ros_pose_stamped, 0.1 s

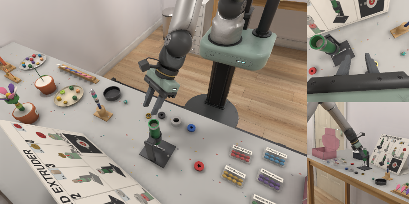R 631 -65 137, 49 -21 -85, -38 -92 0, 36. Camera 946 191 611, -53 -41 -74, -52 85 -9
pose: {position: {x: 0.6310, y: -0.0653, z: 0.1375}, orientation: {x: 0.942, y: -0.188, z: 0.272, w: 0.055}}
gripper: {position: 0.0364}

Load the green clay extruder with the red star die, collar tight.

pose: {position: {x: 0.6140, y: -0.0858, z: 0.1144}, orientation: {x: 0.923, y: -0.261, z: 0.272, w: 0.079}}
